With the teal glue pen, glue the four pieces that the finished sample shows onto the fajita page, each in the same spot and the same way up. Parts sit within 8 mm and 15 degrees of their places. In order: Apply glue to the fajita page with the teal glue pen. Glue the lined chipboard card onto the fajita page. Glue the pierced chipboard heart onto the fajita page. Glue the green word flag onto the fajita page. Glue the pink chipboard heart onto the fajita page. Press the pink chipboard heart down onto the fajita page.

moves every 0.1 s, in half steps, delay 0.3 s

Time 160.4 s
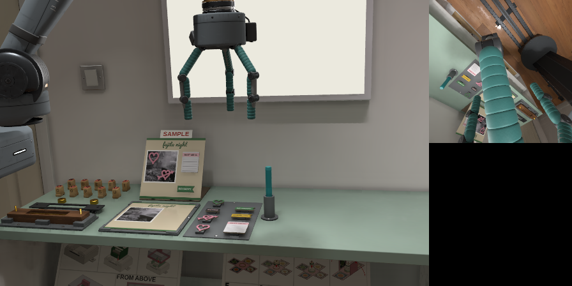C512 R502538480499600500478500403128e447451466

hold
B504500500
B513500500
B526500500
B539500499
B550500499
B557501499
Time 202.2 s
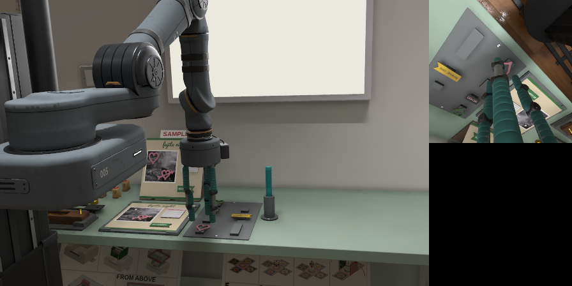C512 R487609530500600500471500404048e484477522

R498522500
R500512500
hold
R500502500
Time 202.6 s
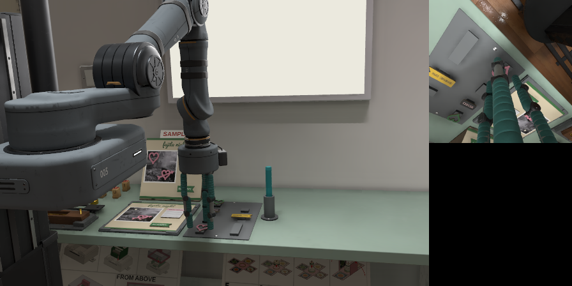C512 R486614528500600500471500404048e484480524

hold
R500500500
R500498500500500500478
hold
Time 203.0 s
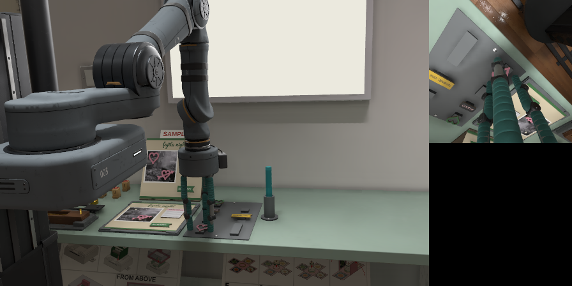C512 R486615528500600500471500404048e484482524

R500500500
hold
hold
hold
R500498500
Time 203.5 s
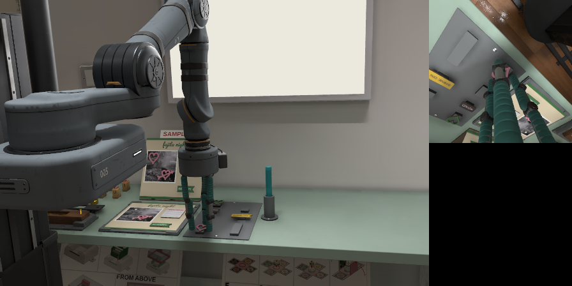C512 R486615528500600500471500404035e484482524

R500488500500500500496
R495476503
R480468516
R457466533500498500500
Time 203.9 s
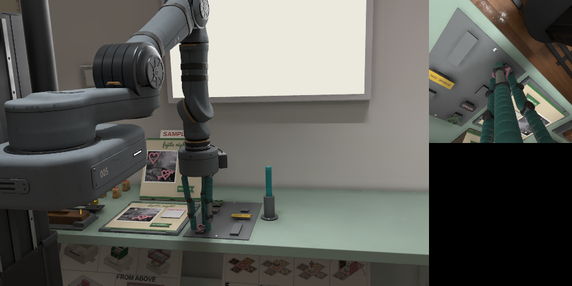C512 R486615528500600500471500404029e484482524

R437476548
R424492560500498500500
R419500562500496500500e428508526
R420500565
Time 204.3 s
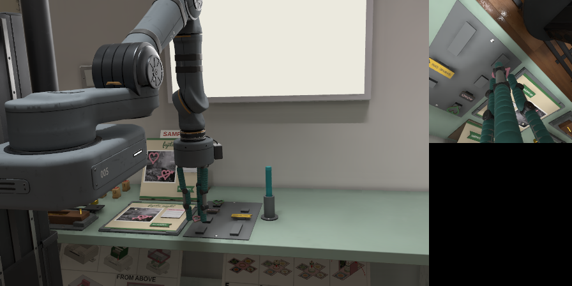C512 R481609532500600500471500404029e479476524

R421498563500498500500
R419500562502496500500
R419500562502496500500
R419500562
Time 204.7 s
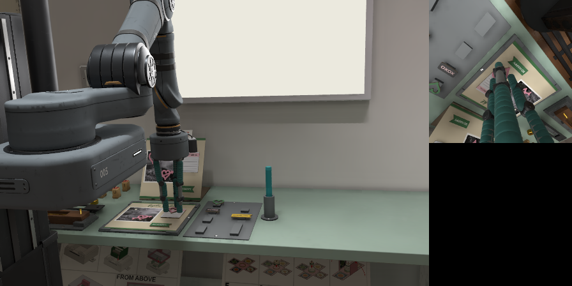C512 R465608545500600500473500404029e463476529

R426500560502496500500
R433504554
R449512541
R464522528500498502500
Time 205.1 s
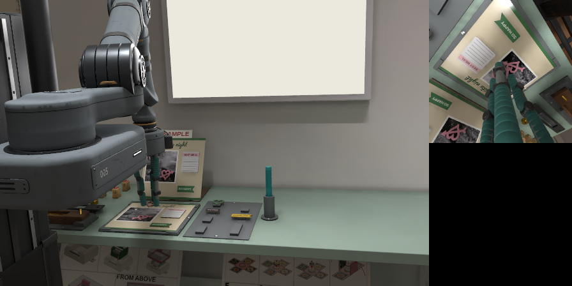C512 R449607556500600500475500403029e448479535

R482522516
R494518507502498500500
hold
hold
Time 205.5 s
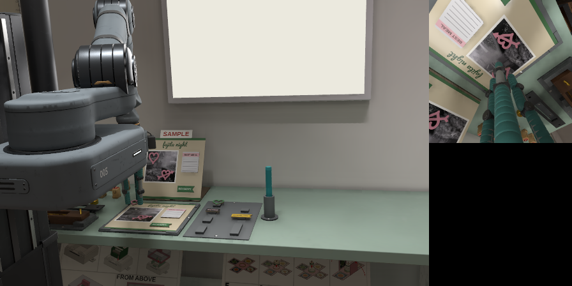C512 R436609567501600500477500403029e439485539

hold
R500506500
R500512500
R500514500
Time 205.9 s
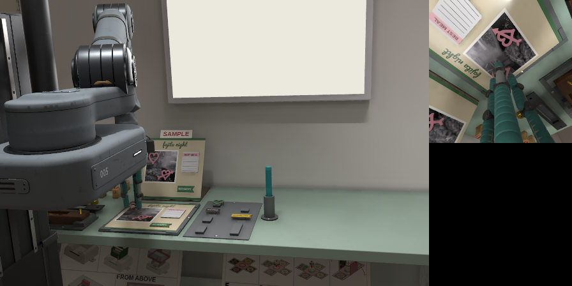C512 R435612568500600500478500402029e438486539

R500514500
R500510500
R500506500
hold
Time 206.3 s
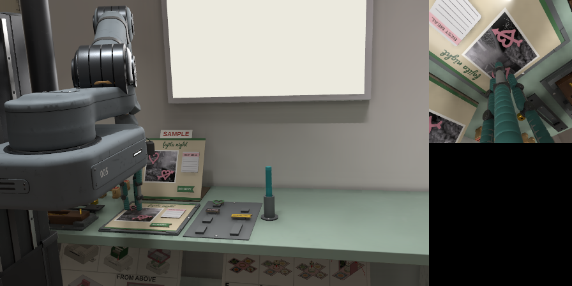C512 R435614568500600500478500402029e438488540

hold
R500502500500500500529
R500500500
hold
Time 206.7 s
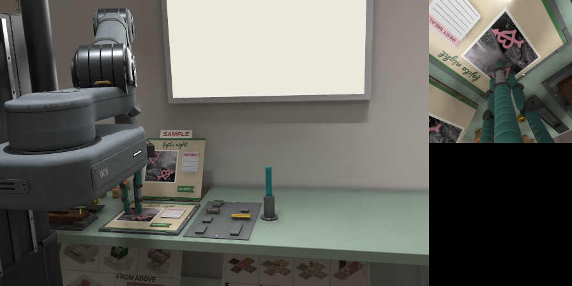C512 R435616568500600500478500402029e438489540

R500498500
R500488498
R502472499
R509448496
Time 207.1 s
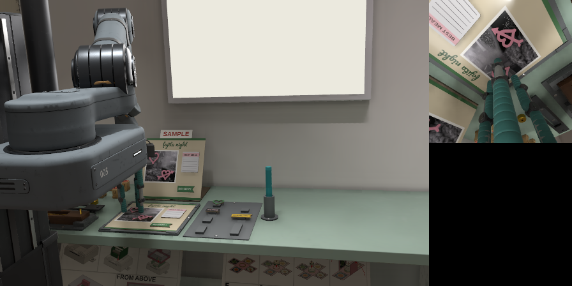C512 R434616568500600500478500402049e438489540

R520428493
R539420485
R555422476
R562428474
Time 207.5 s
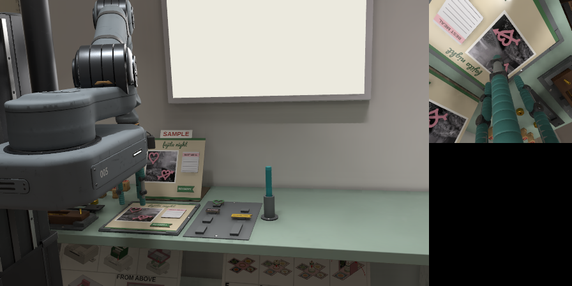C512 R436607567500600501478501402058e439484538

R560438475
R548450479
R539462483
R527476490
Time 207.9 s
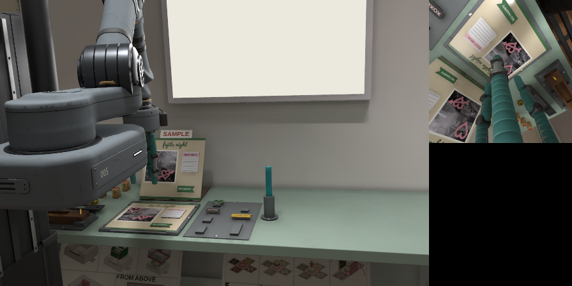C512 R447591563500600501478501402058e448470529

R518484494
hold
hold
hold
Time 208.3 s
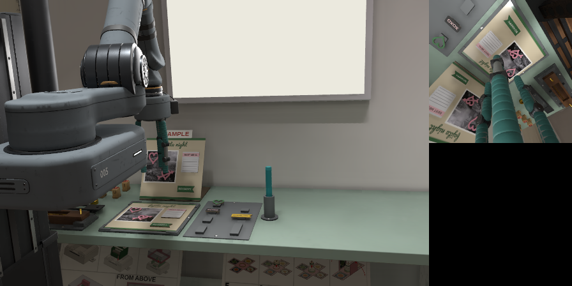C512 R455584560500600501478501402058e454464522

R500500500
hold
hold
hold
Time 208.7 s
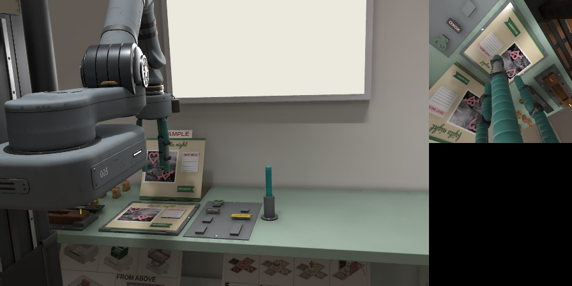C512 R455583560500600500478500402058e454463522

hold
hold
hold
hold
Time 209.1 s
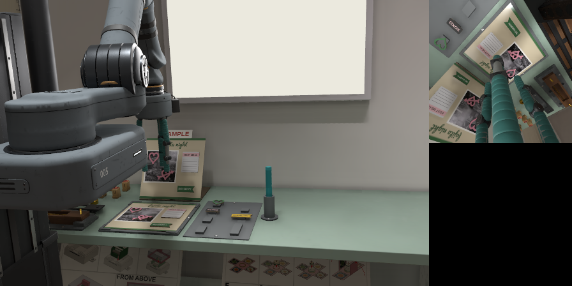C512 R455583560500600500478500402058e454463522

hold
hold
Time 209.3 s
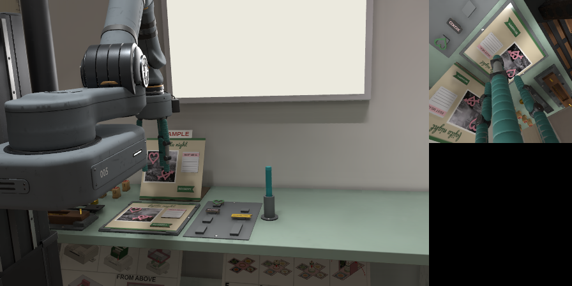C512 R455583560500600500478500402058e454463522

hold
hold
hold
hold
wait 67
done
